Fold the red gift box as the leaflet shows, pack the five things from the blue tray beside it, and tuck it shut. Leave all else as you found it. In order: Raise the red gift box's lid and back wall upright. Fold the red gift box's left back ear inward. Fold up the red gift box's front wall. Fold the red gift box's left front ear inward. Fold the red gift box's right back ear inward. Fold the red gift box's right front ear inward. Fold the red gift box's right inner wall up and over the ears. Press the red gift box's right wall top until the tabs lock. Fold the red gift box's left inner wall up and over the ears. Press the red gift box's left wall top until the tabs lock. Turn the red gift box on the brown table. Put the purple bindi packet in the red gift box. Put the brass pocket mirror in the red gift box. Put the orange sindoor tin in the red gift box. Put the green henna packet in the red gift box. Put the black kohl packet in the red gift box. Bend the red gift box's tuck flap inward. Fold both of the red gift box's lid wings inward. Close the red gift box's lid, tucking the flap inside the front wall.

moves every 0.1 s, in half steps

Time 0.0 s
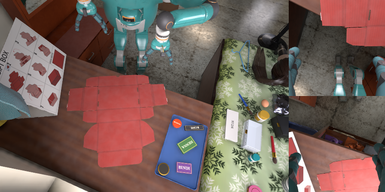C560 R440644434500600499600500503126t500425646i512574647m488574647e371600459 L528663400500600501400500497126t500575645i512426647m488426647e588615443

hold
R500494500 L500494500
R502480501e501506489 L500478500e498498499
R501464503498500499500e505504482 L500460500498500499500e496488500
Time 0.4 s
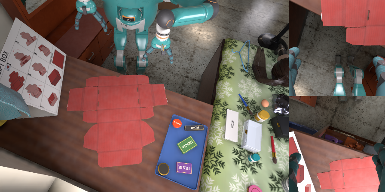C560 R440641435500600499600500503126t500425646i512574647m488574647e372600459 L528659400500600500400500497126t500575645i512426647m488426647e588615443

R500452500e505492485 L500450500e495474502
R500446500e508482488 L500446500e494466504
R500452500499500502500e508478493 L500452500500500500500e495466506
R500462500e506476496 L500460500e496466507
